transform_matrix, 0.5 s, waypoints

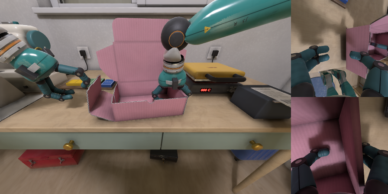R 522 -99 766, 21 -11 -97, 1 -99 11, 46, tips 0 -32 129, 12 31 131, -12 31 131. L 479 222 835, 35 -44 -83, 5 -87 49, 46, tips 0 32 130, 12 -31 131, -12 -31 131. Base. Head 0 31. Camera 191 0 989, 85 0 -52, 0 -100 0
right matrix: 0.977 0.006 0.214 0.522 0.030 -0.993 -0.110 -0.099 0.211 0.114 -0.971 0.766; gripper: 0.046; thumb: 0.000 -0.032 0.129; index: 0.012 0.031 0.131; middle: -0.012 0.031 0.131
left matrix: 0.934 0.050 0.353 0.479 0.213 -0.872 -0.441 0.222 0.286 0.487 -0.825 0.835; gripper: 0.046; thumb: 0.000 0.032 0.130; index: 0.012 -0.031 0.131; middle: -0.012 -0.031 0.131
base: 0.000 0.000 0.000
head: 0.002 0.548

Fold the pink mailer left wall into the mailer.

right matrix: 0.978 0.004 0.208 0.520 0.034 -0.990 -0.140 -0.101 0.205 0.144 -0.968 0.753; gripper: 0.055; thumb: 0.000 -0.042 0.135; middle: -0.012 0.030 0.130
left matrix: 0.931 -0.002 0.366 0.485 0.246 -0.736 -0.630 0.175 0.270 0.677 -0.685 0.807; index: 0.012 -0.031 0.130
